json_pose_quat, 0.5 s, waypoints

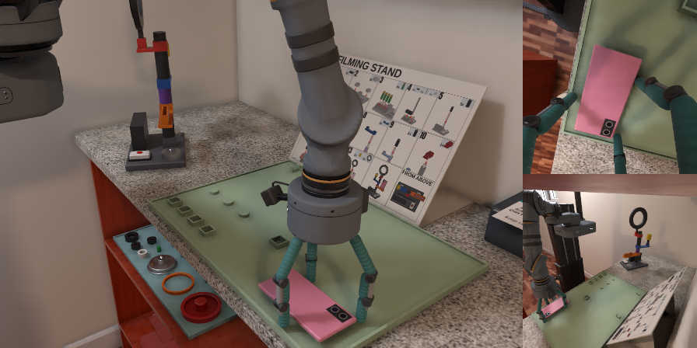R 390 -395 900, 0 0 -100, 50 86 0, 114. Camera -2 -810 1386, 52 74 -43, 82 -57 -1
{"arm": {"position": [0.390, -0.395, 0.900], "rotation": [0.002, -0.260, -0.966, 0.001], "gripper": 0.114}}

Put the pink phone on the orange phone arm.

{"arm": {"position": [0.390, -0.394, 0.901], "rotation": [0.001, -0.260, -0.966, 0.002], "gripper": 0.092}}
